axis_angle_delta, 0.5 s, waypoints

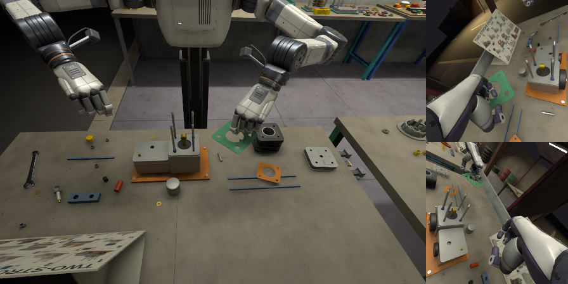R 543 -255 273, 13 12 -98, 70 69 17, 10, tips 18 30 106, 18 65 108, 6 44 74, -10 40 66, -22 39 59. L 579 119 237, -4 -3 -100, -71 70 0, 9, tips 17 -30 107, 18 -63 108, 6 -45 62, -10 -42 56, -22 -42 51. Base. Camera 992 -19 626, -69 10 -72, 9 99 5

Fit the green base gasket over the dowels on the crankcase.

right position: 0.0 0.0 0.0; gripper: 0.9; thumb: 0.0 0.0 0.0; index: 0.0 0.0 -0.1; middle: 0.0 0.0 0.0; little: 0.0 0.0 0.0
left position: -3.2 -6.6 3.1; rotation: -0.01 0.00 -1.00 22.0; gripper: 0.0; thumb: 0.0 -0.4 -0.2; index: 0.1 0.7 -0.3; middle: 0.0 0.1 0.1; ring: 0.0 0.1 0.1; little: 0.1 0.1 0.1
base: 0.0 0.0 0.0
